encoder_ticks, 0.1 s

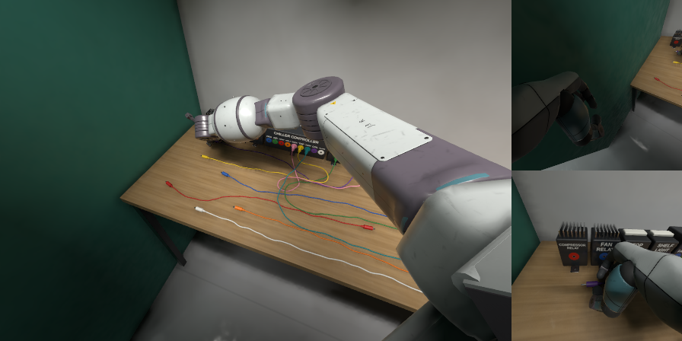R joints 101 24 -111 61 -135 62 -41, 979 -221 16, 39 17 -90, 37 -93 -1, 9, tips 24 37 133, 26 79 136, 9 54 93. L joints 114 87 -68 124 88 -87 51, 538 416 440, -14 -16 -98, -97 -19 17, 6, tips 24 -39 133, 26 -78 135, 9 -54 93. Torso joints 491. Base. Head -27 47. Camera 179 -37 656, 61 -31 -73, -45 -89 0
3199,2318,787,2741,508,2756,1576,9,24,37,133,26,79,136,9,54,93,3350,3039,1270,3459,3047,1056,2630,6,24,-39,133,26,-78,135,9,-54,93,491,0,0,2048,1741,2583

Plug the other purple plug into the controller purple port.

3183,2292,792,2690,515,2757,1582,9,24,37,133,25,79,135,9,54,92,3351,3039,1271,3461,3048,1055,2632,6,24,-39,134,26,-77,136,9,-54,93,491,0,0,2048,1742,2583
